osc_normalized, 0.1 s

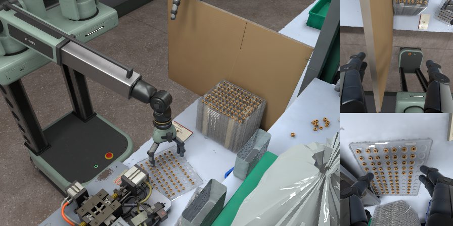R 738 -43 44, 19 -12 -97, 32 94 -5, 100, tips 0 -59 145, 12 58 147, -12 58 147. L 523 323 425, 0 0 -100, 0 -100 0, 126, tips 0 75 145, 12 -74 147, -12 -74 147. Camera 1249 -600 1034, -47 53 -71, 75 66 -1

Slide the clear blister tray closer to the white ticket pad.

[0.001, 0.001, -0.021, 0.000, 0.000, 0.000, -0.60, 0.000, 0.000, 0.000, 0.000, 0.000, 0.000, 0.000, 0.000, 0.000, 0.000, 0.000, 0.000, 0.000, 0.000, 0.000, -1.00, 0.000, 0.000, 0.000, 0.000, 0.000, 0.000, 0.000, 0.000, 0.000]
